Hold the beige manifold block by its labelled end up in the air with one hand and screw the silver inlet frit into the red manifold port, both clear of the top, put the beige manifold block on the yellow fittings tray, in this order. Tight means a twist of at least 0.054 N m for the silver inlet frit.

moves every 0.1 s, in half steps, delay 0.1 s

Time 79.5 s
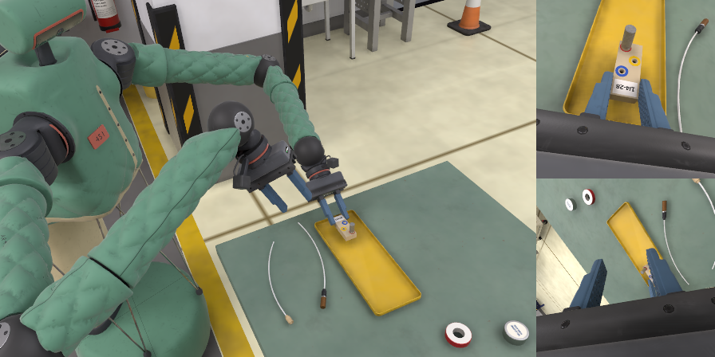C540 R495673427552585487415553504050e388658341 L524742479532553422408500461032e471708644

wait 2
L499500503
L499504503e508490494
L498508501e510484493
L498508501e511480495
L498506501e508486494
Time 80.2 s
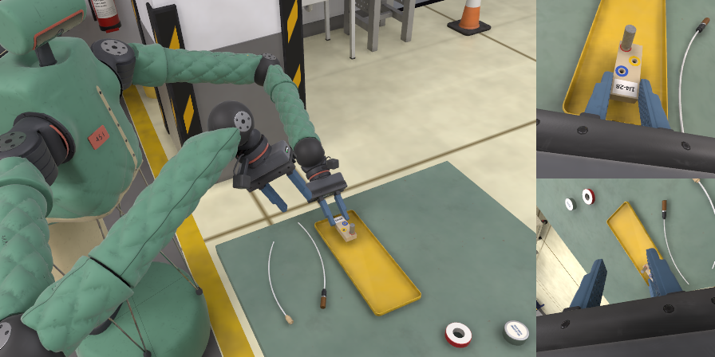C540 R495673428552585487415553504050e388658342 L524743479532553422408500461032e472707644

L499504503
L497504504
hold
L498500501
L498500501
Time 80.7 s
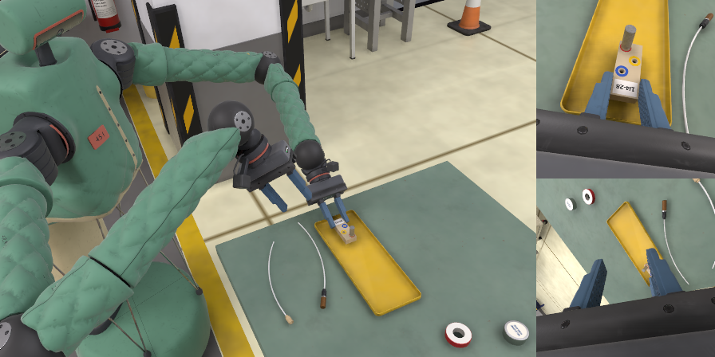C540 R495673428552585487415553504050e388658342 L524745479532553422408500461032e473705644

L498502501
L496502502
L498502501
L499496503
L499496503
